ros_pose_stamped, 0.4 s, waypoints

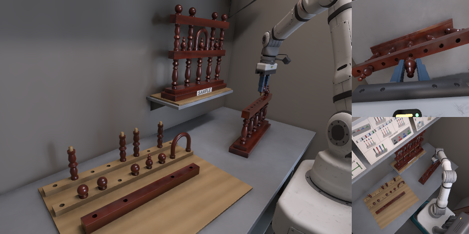R 442 -384 268, 0 0 -100, 13 99 0, 25. Base. Camera 94 684 494, 59 -72 -36, -76 -65 6
pose: {position: {x: 0.4423, y: -0.3840, z: 0.2679}, orientation: {x: 0.063, y: 0.998, z: 0.001, w: 0.000}}
gripper: {position: 0.0255}
base: {forward: 0.0000, left: 0.0000, turn_left: 0.000}

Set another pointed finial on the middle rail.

pose: {position: {x: 0.4438, y: -0.3825, z: 0.2487}, orientation: {x: 0.063, y: 0.998, z: 0.002, w: 0.000}}
gripper: {position: 0.0000}
